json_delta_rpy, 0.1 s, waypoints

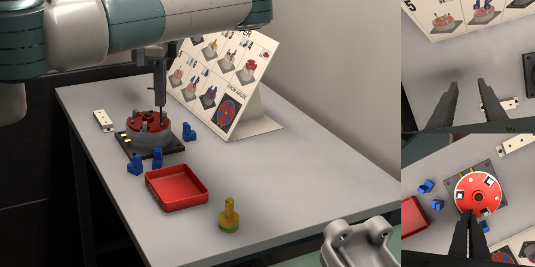R 532 106 143, 0 0 -100, 72 70 0, 4. L 629 379 147, 0 0 -100, -27 -96 0, 39. Base. Camera -148 -961 735, 53 70 -48, 80 -60 1

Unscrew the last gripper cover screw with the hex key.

{"right": {"position": {"x": 0.5, "y": -0.3, "z": -4.0}, "rotation": {"roll": -0.1, "pitch": -0.2, "yaw": 37.0}, "grip": 0.00}, "left": {"position": {"x": 0.2, "y": -0.8, "z": 0.4}, "rotation": {"roll": -0.7, "pitch": 0.2, "yaw": 0.0}}}
